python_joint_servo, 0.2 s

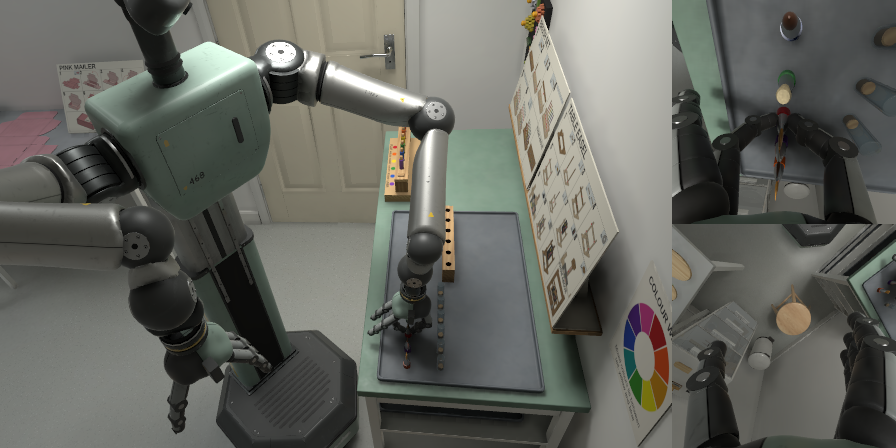R joints 139 44 -131 113 -73 29 61, 488 -274 423, 0 0 -100, 0 100 0, 126, tips 0 -75 145, 23 74 147, 0 74 147, -23 74 147. L joints 71 34 -110 89 -59 -10 1, 470 186 33, -6 -5 -100, 79 61 -8, 7, tips 0 12 144, 23 -90 139, 0 -13 145, -23 -93 138. Torso joints 929. Base. Camera 932 -333 1114, -57 43 -70, 69 71 -12
right.servo_j([2.421, 0.763, -2.289, 1.970, -1.279, 0.504, 1.064])
right.gripper.move(0.126)
right.move_thumb(0.000, -0.075, 0.145)
right.move_index(0.023, 0.074, 0.147)
right.move_middle(0.000, 0.074, 0.147)
right.move_ring(-0.023, 0.074, 0.147)
left.servo_j([1.248, 0.596, -1.912, 1.548, -1.033, -0.182, 0.011])
left.gripper.move(0.007)
left.move_thumb(0.000, 0.012, 0.144)
left.move_index(0.023, -0.090, 0.139)
left.move_middle(0.000, -0.013, 0.145)
left.move_ring(-0.023, -0.093, 0.138)
torso.move(0.929)
base.move(0.000, 0.000, 0.000)

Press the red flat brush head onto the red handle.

left.servo_j([1.249, 0.597, -1.912, 1.549, -1.034, -0.181, 0.012])
left.gripper.move(0.000)
left.move_thumb(0.000, -0.007, 0.134)
left.move_index(0.023, -0.085, 0.142)
left.move_middle(0.000, 0.015, 0.129)
left.move_ring(-0.023, -0.089, 0.140)
